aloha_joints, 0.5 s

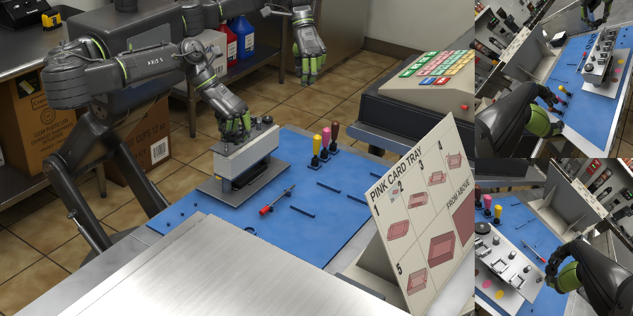R joints 110 39 -98 122 69 -76 77, 450 -85 198, 1 0 -100, 98 17 1, 22, tips 15 29 124, 24 65 125, 6 66 125, -10 43 56, -22 42 51. L joints 94 74 -75 118 94 -69 10, 433 259 221, 0 -1 -100, -81 58 0, 37, tips 15 -21 124, 24 -72 126, 6 -73 126, -10 -40 66, -22 -39 60. Torso joints 381. Base. Camera 1179 -1021 908, -51 67 -55, 79 61 0
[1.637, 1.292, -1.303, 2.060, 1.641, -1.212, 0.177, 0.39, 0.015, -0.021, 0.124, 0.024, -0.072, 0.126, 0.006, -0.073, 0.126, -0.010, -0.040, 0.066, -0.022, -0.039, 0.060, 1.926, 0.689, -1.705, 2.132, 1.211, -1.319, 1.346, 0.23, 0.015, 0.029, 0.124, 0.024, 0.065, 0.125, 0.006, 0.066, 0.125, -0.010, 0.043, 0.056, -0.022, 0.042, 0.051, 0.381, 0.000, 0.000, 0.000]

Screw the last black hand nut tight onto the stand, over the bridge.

[1.638, 1.292, -1.303, 2.060, 1.640, -1.212, 0.177, 0.39, 0.015, -0.021, 0.124, 0.024, -0.072, 0.126, 0.006, -0.073, 0.126, -0.010, -0.040, 0.066, -0.021, -0.039, 0.060, 1.919, 0.692, -1.704, 2.199, 1.198, -1.349, 1.407, 0.07, 0.016, 0.042, 0.120, 0.023, 0.058, 0.123, 0.006, 0.058, 0.122, -0.010, 0.043, 0.056, -0.022, 0.042, 0.052, 0.381, 0.000, 0.000, 0.000]
